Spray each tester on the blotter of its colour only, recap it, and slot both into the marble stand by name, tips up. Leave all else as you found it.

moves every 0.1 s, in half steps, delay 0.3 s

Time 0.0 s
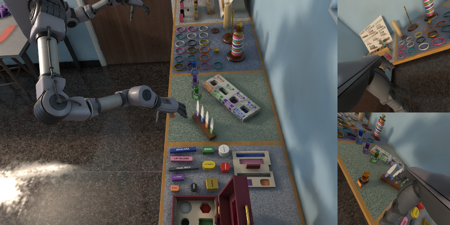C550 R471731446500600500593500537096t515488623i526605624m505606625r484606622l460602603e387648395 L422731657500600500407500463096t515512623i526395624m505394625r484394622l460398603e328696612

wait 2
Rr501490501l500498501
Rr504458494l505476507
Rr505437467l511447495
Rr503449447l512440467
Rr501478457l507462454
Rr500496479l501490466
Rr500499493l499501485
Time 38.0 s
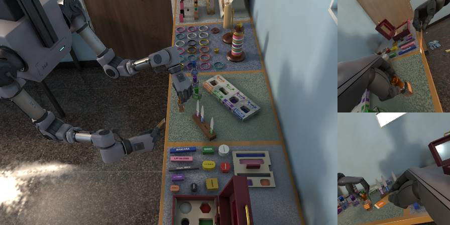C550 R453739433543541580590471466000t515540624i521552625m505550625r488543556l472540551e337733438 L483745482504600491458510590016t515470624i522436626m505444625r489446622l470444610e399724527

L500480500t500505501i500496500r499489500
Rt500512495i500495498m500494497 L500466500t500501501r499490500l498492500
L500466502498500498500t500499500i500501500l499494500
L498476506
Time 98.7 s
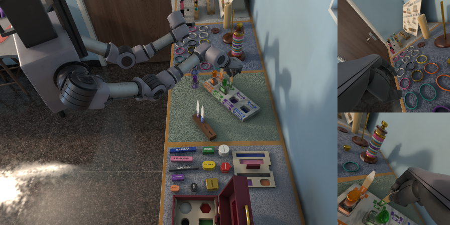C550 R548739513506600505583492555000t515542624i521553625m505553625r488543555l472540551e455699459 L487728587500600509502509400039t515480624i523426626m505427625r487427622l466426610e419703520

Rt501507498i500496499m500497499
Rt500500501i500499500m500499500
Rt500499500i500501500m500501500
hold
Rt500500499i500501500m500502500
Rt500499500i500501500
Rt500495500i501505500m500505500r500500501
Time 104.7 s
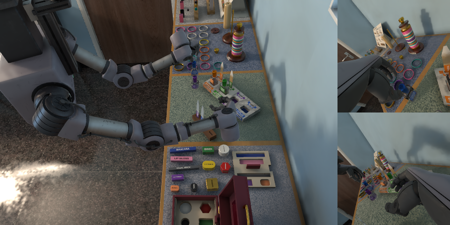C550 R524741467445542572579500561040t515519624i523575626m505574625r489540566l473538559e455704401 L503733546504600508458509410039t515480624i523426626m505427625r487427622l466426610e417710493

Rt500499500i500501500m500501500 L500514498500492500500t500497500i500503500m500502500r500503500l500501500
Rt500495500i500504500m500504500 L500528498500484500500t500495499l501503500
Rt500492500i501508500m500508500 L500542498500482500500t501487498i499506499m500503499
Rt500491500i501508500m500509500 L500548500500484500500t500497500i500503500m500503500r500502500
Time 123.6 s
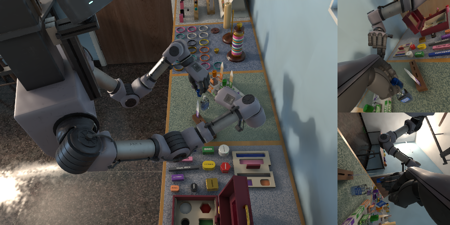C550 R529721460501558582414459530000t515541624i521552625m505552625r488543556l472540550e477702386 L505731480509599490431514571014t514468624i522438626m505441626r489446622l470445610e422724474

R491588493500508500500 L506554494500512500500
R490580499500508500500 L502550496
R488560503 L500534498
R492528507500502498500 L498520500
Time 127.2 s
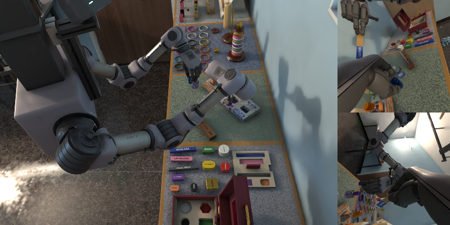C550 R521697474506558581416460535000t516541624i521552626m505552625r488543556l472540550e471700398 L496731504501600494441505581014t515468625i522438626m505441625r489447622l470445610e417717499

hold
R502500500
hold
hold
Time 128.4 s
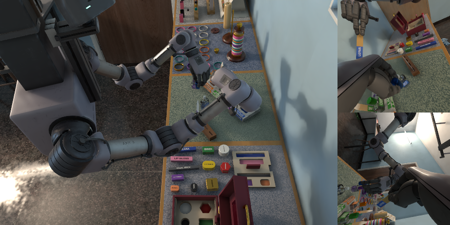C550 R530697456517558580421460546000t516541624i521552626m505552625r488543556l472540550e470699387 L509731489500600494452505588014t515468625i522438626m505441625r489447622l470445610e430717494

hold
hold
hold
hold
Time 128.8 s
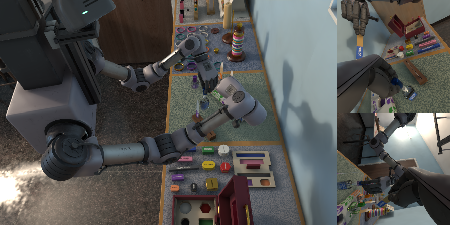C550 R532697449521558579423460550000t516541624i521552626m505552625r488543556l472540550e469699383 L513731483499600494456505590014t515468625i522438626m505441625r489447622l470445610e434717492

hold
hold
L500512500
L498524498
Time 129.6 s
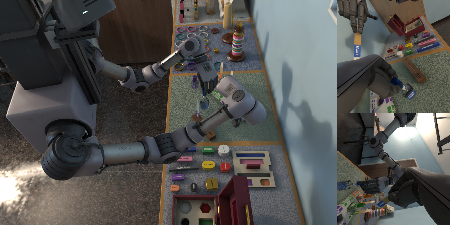C550 R532697450521558579423460550000t516541624i521552626m505552625r488543556l472540550e469699383 L512735483499600494456505590014t515468625i522438626m505441625r489447622l470445610e433718492

hold
hold
L498504500500500496500
L496508500499500492500
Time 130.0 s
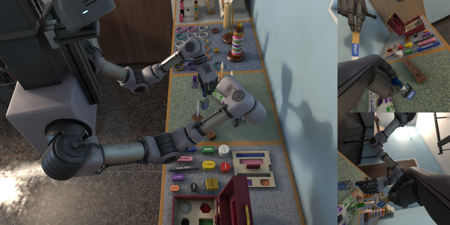C550 R532697450521558579423460550000t515541624i521551626m505552625r488543556l472540550e469699383 L512735483499600494456505590014t515468625i522438626m505441625r489447622l470445610e433718491

L496520500
L498528500t502488497i499512496
L500532500t501496499i500504499m500501500
L500528500t500501500i500499500m500499500
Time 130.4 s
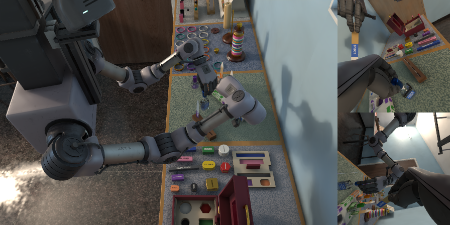C550 R532697450520558579423460550000t515540624i521551626m505552625r488543556l472540550e469699383 L512737483503600494456507590014t515468625i522438626m505441625r489447622l470445610e430720492

L500520500r500499500l500499500
L500510500i500499500m500498500r500498500l500498500
Lt500501500i500499500r500498500
L500500500t500503500i500497500m500496500r500496500l499496500
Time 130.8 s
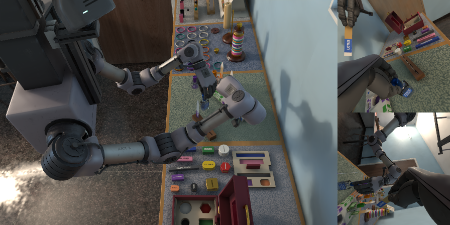C550 R532697450521558579423460550000t515540624i521551626m505552625r488543556l472540550e469699383 L512743483503600493456507590017t515470625i522437626m505440625r489446622l470445610e429721491

L500496500t500506499i501494499m500494500r499492500l499494500
L500490500t500507499i501493499m500492500r499486500l498489500
L500476500t500504500i500496500m500494500
L500468502r499492500l498492500
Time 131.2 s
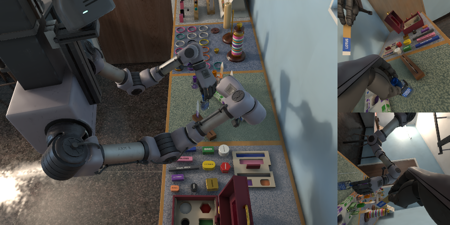C550 R532697450521558579423460550000t515540624i521551626m505552625r488543556l472540550e469699383 L512743483503600493456507590022t515472625i522435626m505437625r488443622l470442610e429721491

L499474510498500498500l499495500
L497488518494500496500
L494496528492500497500i500500499
L494500530492500497500
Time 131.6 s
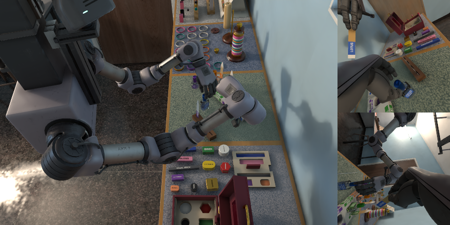C550 R532697450521558579423460550000t515540624i521551626m505552625r488543556l472540550e469699383 L512738484504600493457508590033t515477625i523429626m505430625r487430622l467430610e430719493

L495506520494500496500
L497514508
L496520500500500502500
L494522502502500504500
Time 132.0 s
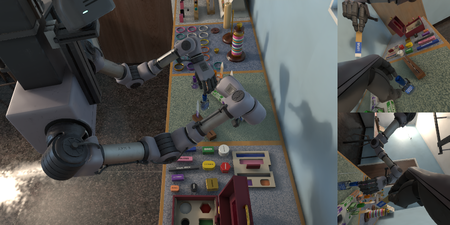C550 R532697450521558579423460550000t515540624i521551626m505552625r488543556l472540550e469699383 L511737489506599488457513589033t515477625i523430625m505430625r487429622l467429610e426717500

L492524503504498506500i500500501
L490526503
L490526501i500502501
Li500503501
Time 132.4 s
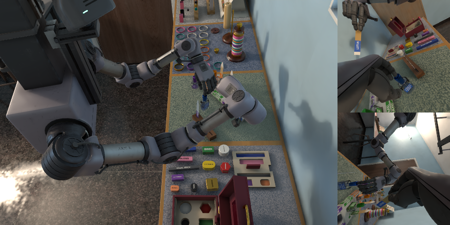C550 R533696450521558579423460550000t515540624i521551626m505552625r488543556l472540550e469699383 L511739489505599488457513589034t515477625i523428625m505430625r487429622l467429610e425718500

L490526501504500504500
hold
Li500504501
L494516498504500502500
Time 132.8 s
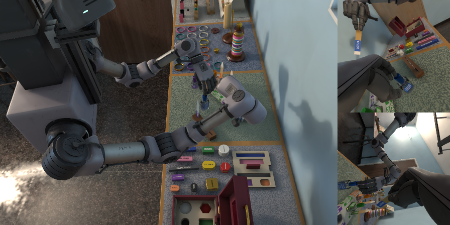C550 R533697450521558579423460550000t515540624i521551626m505552625r488543556l472540550e469699383 L511739489505599487456514589034t515477625i523428625m505430625r487429622l467429610e425718500

L498508496504500500500i500505500
L500500496
L502492494504500500500
L503490484506502500500
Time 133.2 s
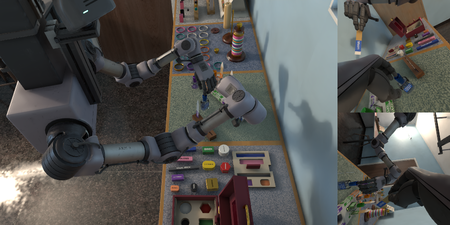C550 R532697450521558579423460550000t515540624i521551626m505552625r488543556l472540550e469700383 L511739489506599486456515589033t515477625i523429626m505430625r487429622l467429610e425717501

L506494474506500502500i500499500
L506500470506500504500i500498500
L504502472506500504500
L503514484
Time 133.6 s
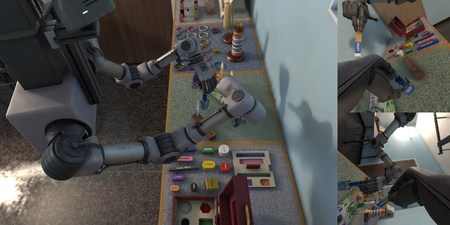C550 R532697450521558579423460550000t515540624i521551626m505552625r488543556l472540550e469700383 L511737487506599489457513589031t515477625i522432626m505430625r487429622l467429610e426718499

L502526494t500497500i500503500m500502500r500502500l500501500
L500530500t500494500i499506500m500505500r500505500l501504500
L500524500m500505500r500505500
L500514500t500494500i499506500m500505500r500505500l501505500
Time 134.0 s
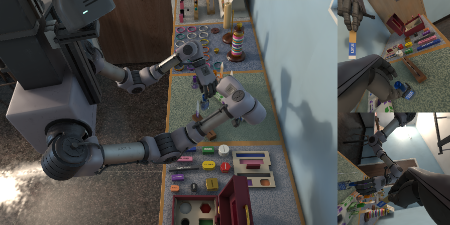C550 R532697450521558579423460550000t515540624i521551626m505552625r488543556l472540550e469699383 L512740483504600492456509590031t515477625i522431626m505430625r487429622l467429610e429720492

Lt500495500i499506500m500505500r500505500l501506500
Lt500495500i499506500m500505500r500505500l501506500
Lt500500499i500501500m500505500r500505500l501506500
Lt501497499i500503499m500501500r501506500l501507500
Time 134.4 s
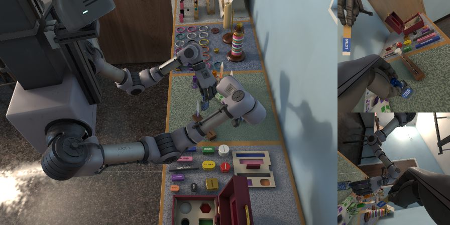C550 R532697450521558579423460550000t515540624i521551626m505552625r488543556l472540550e469699383 L512743483504600492456509590020t515471625i522437626m505436625r488435622l468434610e428721491

Lt501487497i499508498m500502499r501507500l501506500
Lt502477493i499512496m500503498
Lt503472490i499515494m500506497
Li499516494m500508497
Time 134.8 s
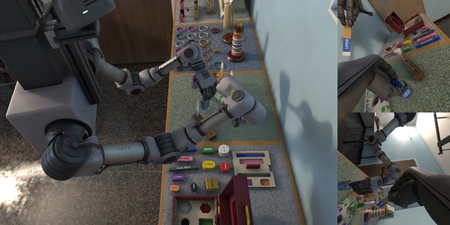C550 R532697450521558579423460550000t515540624i521551626m505552625r488543556l472540550e469699383 L512743483504600492456509590018t515472625i522439626m505439626r488442622l470442610e428721491

Lt505475491m500509496
Lt505476491
R500500498
R501500490500504502500 L506492500500494500500
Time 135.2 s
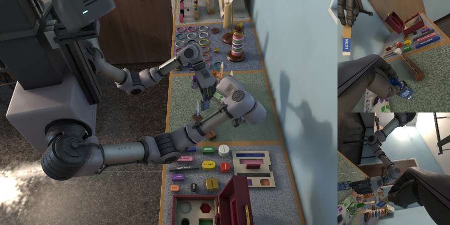C550 R532697450521558579423460550000t515540624i521551626m505552625r488543556l472540550e469699383 L512743483504600492456509590014t513468624i522440626m505438626r489446622l470444610e428721491

R502500478498512506500 L514480497500486500500
R508500449499528514500 L533458492500470500500
R515498423498542522500 L551442486500454500500
R517498405498552528500 L563442484498440498500
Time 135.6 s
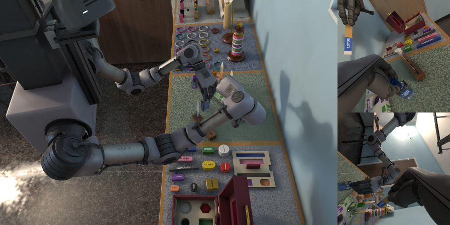C550 R532697449521558578424459551000t515540624i521551626m505552625r488543556l472540550e469700383 L513742483504600492454509588014t513468624i522439626m505438626r489446622l470445610e428721491

R517496401496556530500 L569460481498434498500
R515498405496558532500 L569480483500434498500
R518496409496560532500 L571492483500432500500
R520496416498560530500 L571498483500432498500
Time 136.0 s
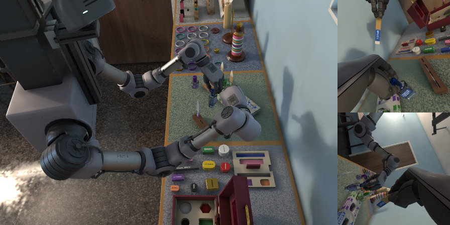C550 R536696430536565567456449574000t515540624i521551626m505552625r488543556l472540550e462712373 L525732480507600493423510564014t513468624i522439626m505438626r489446622l470445610e435721482

R518494421496560530500 L571500483500432498500
R517496425496558530500 L569500481500434500500
R519496428496558532500 L571500481502434500500t506476491i499516494
R519496434496558532500 L571500483502434498500
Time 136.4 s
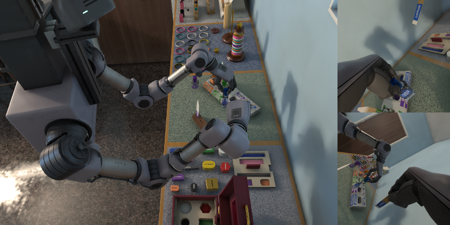C550 R540696413544574550496446584000t515540624i521551626m505552625r488543556l472540550e457717368 L538731477510599495404510527014t513468624i522439626m505438626r489446622l470445610e441720468

R520496440494558530500 L569500483502434498500
R518496445494560532500 L561502484500442498500
R518496449494560532500 L551508484502454498500
R519496455494560532500 L531516492502472500500
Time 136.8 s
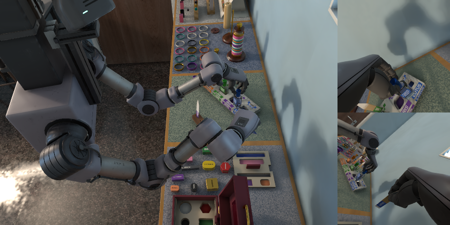C550 R544695396541587528546453575000t515540624i521551626m505552625r488543556l472540550e456718370 L553731474511599500404510475014t515468624i522439626m505438625r489446622l470445610e451712450

R519498459494558532500 L512520497500486500500
R518496465494558532500 L502514502500496500500
R518496467494560532500 L500508500
R516496473494558530500
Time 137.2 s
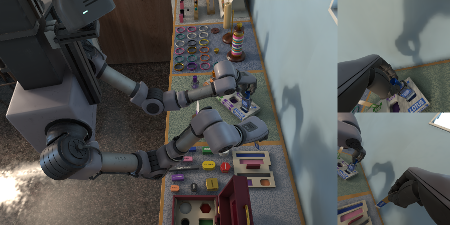C550 R547695387531594512578467553000t515540624i521551626m505552625r488543556l472540550e458714376 L560733472510599503412510455014t515468624i522439626m505438625r489446622l470445610e456707447

R515498479494550528500
R511498487495534520500
R508498493497520512500
hold
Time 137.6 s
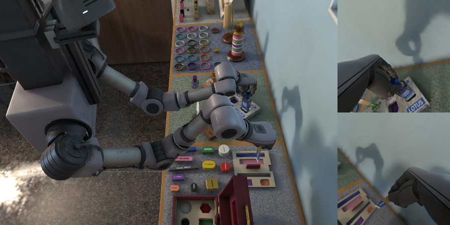C550 R550695379510600500599490513000t515540624i521551626m505552625r488543556l472540550e465704382 L561734472511599503412511454014t515468624i522439626m505438625r489446622l470445610e456707447

R500502500
hold
R500500500
hold
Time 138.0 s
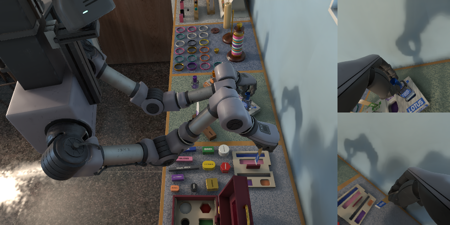C550 R550694378504600498600496504000t515540624i521551626m505552625r488543556l472540550e467702383 L561734472511599503412511454014t515468624i522439626m505438625r489446622l470445610e456707447

hold
hold
L500502502t503476492m500509496
Rt501514495m500497499 L500504504500502502500
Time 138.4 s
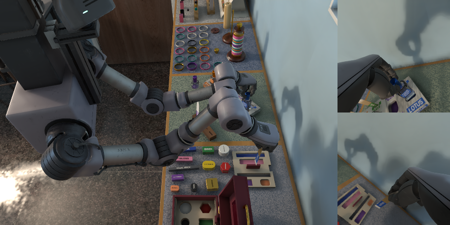C550 R550694378504600498600496504000t515540624i521551626m505552625r488543556l472540550e467702383 L561735472511599503412511454014t515468624i522439626m505438625r489446622l470445610e456707447

L500508504500504502500
L502510502
L500512500
L500512500
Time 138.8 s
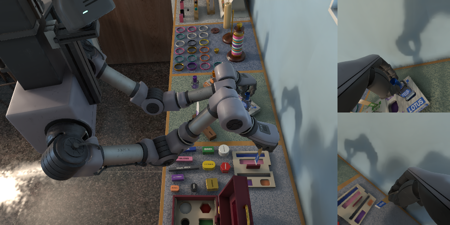C550 R550694378504600498600496504000t515541624i521551626m505553625r488543556l472540550e467702383 L560735472510599503411510455014t514468625i522440626m505438625r489446622l470445610e456707447

L500510502
L500510502
L500512500
L500512500
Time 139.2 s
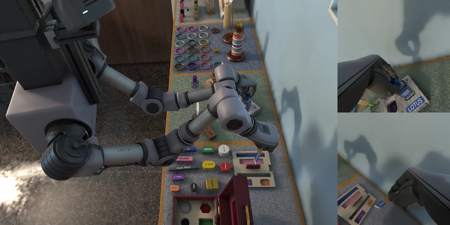C550 R550694378504600498600496504000t515541624i521551626m505553625r488543556l472540550e467702383 L561738472510599503411510455014t514468625i522440626m505438625r489446622l470445610e456707447

L500512500
L502508500
L502504500
L500502500
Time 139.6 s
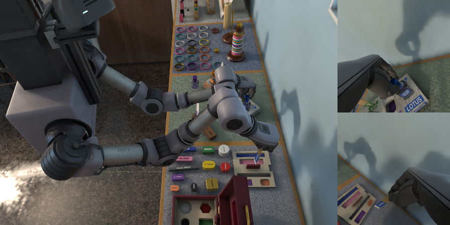C550 R550694378504600498600496504000t515541624i521551626m505553625r488543556l472540550e467702383 L560741473510600503411510455014t514468625i522440626m505438625r489446622l470445610e455708448

hold
R500500500500502500500
hold
Lt505476491m500510496
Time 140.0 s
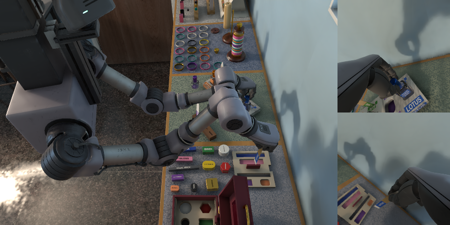C550 R550694378504600498600496504000t515541624i521551626m505553625r488543556l472540550e467702383 L561741473510599503411510455014t514468625i522440626m505438625r489446622l470445610e455708448

R502502500 Lt504482494i499512496m500508497
R510506495 Lt501494499i500504499m500503499
R523512488t503513495m500495498 Lt499500500i500499500m500499500
R552526474 Lt500501500r500499500l500499500
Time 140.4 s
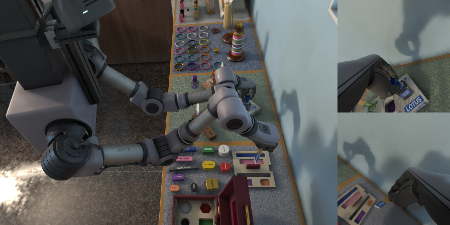C550 R550694378504600498600496504000t515541624i521551626m505553625r488543556l472540550e467702383 L561741473510599503411510455014t514468625i522440626m505438625r489446622l470445610e455708448

R581542460 Li500499500m500499500r500498500l500498500
R595550453 L500500500t500501500m500499500
R593548453 L500496500500502500500t500502500i500497500m500497500r500496500l499496500
R566532467 L498482498500510500500t500506499i501493499m500493499r499492500l499494500
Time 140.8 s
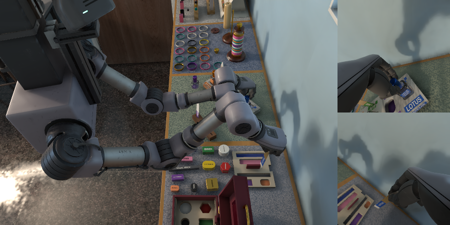C550 R560700373504600498600496504000t515540624i521551626m505552625r488543556l472540550e472701375 L561741473510599503411510455018t514470625i522438626m505436626r489445622l470444610e455708448

R537518481 L495466492500522500500t501500499i500498499m500499499r500495500l499496500
R514506495 L493452486502542500500t501502500i500498500m500498500r499493500l499494500
R504504500500498498500 L489448481502558500500t501503500i500497500m500496500r499491500l498492500
L488460479500570500500t500507500i501493500m500492500r499489500l498489500
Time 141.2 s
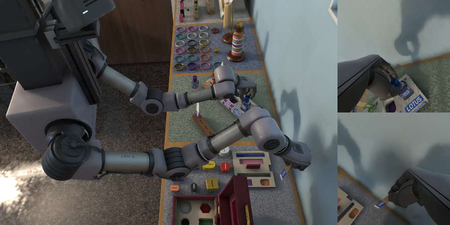C550 R574706366504600498600496504000t515540624i521551626m505552625r488543556l472540550e478697366 L560738472510599502408510462027t514474624i522433625m505431625r488439622l469438610e455708448

L488480477500572502500t500506500m500494500
L488492477500572502500m500498500
L488496475500572500500i500499500m500501500
L488496475500574500500
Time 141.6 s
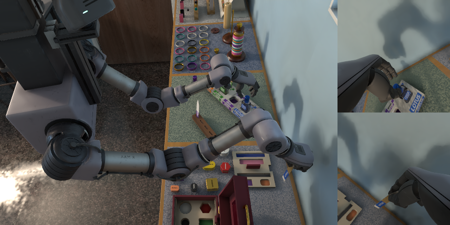C550 R575707366505600498600496504000t515540624i521551626m505552625r488543556l472540550e478697366 L558730467510600499401510506037t515478624i523428626m505426625r487428622l467428610e455709453

L488496477500572500500
L488496477500572500500
L488498477500570502500
L488496477500568502500
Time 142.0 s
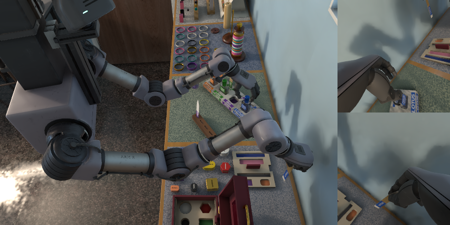C550 R575707366505600498600495504000t515540624i521551626m505552625r488543556l472540550e478697366 L555729462508600495416509554038t515480625i523427626m505426625r487427622l466427610e458706460

L490496479500564502500
L491496485500548500500
L495498490498526500500
L498500496498510502500
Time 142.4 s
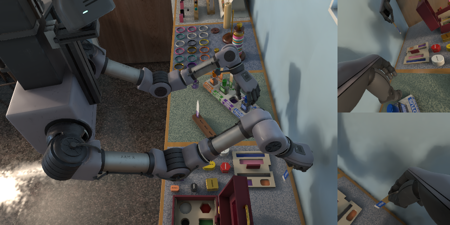C550 R575707366505600498600495504000t515540624i521551626m505552625r488543556l472540550e478697366 L553729457505600493451509587038t515480625i523427626m505427625r487427622l466427610e465697465

L498502498500504502500
hold
hold
L500500500 B500500501
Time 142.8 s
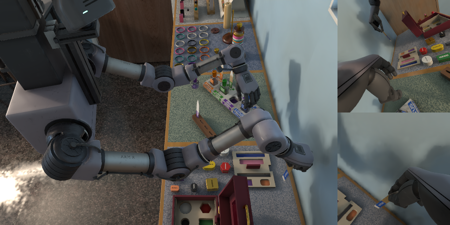C550 R575707366505600498600495504000t515540624i521551626m505552625r488543556l472540550e478697366 L552728456503600492462509592038t515480625i523427626m505427625r487427622l466427610e468693465

B500501508
B500504521
B500507537
B500509551
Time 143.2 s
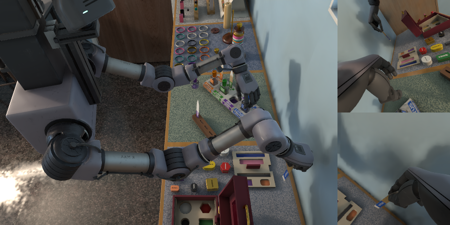C550 R575707367505600498600495505000t515540624i521551626m505552625r488543556l472540550e478697366 L552728456503600492462509592038t515480625i523427626m505427625r487427622l466426610e467693465

B499511563
B499512571
B499513575
B499514578
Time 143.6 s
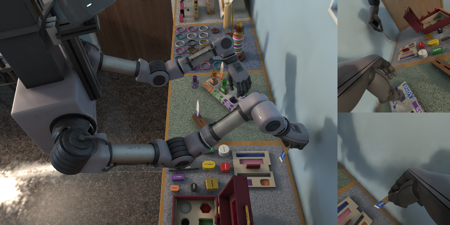C550 R578707395505600499598495518000t515540624i521551626m505552625r488543556l472540550e481697382 L543728481504600493450509586038t515480625i523427626m505427625r487427622l466426610e457693479

B499514575
B499512568
B499510560
B499508547
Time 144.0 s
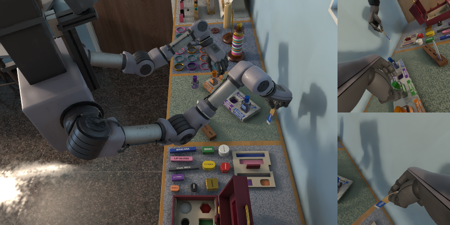C550 R573707441505600500592496539000t515540624i521551626m505552625r488543556l472540550e482697407 L521728518506600494432509573038t515480625i523427626m505427625r487427622l466426610e438693497

B500506533
B500503518
hold
hold
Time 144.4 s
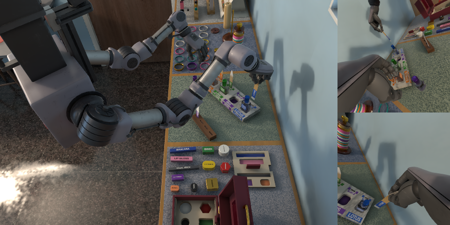C550 R565707470505600500586496552000t515540624i521551626m505552625r488543556l472540550e480697424 L502728538507600494423509563038t515480625i523427626m505427625r487427622l466426610e423693506

hold
hold
hold
hold
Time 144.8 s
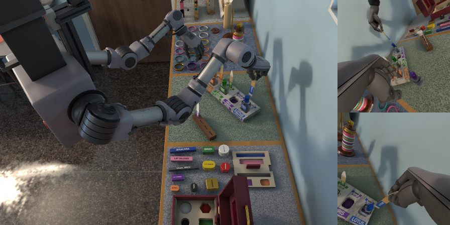C550 R565707471505600501585495552000t515540624i521551626m505552625r488543556l472540550e480697424 L501729539507600495422509562038t515480625i523427626m505427625r487427622l466426610e423693506

hold
R505494508
R511494515
R522526527500502498500
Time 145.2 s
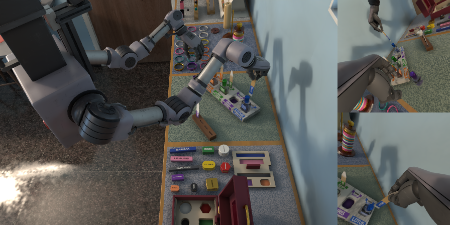C550 R565707472505600501585495552000t515540624i521551626m505552625r488543556l472540550e480697424 L501728539507600495422509562038t515480625i523427626m505427625r487427622l466426610e423693506

R528568534
R524600532502500498500
R520608525502500498500
R513594513m500495497
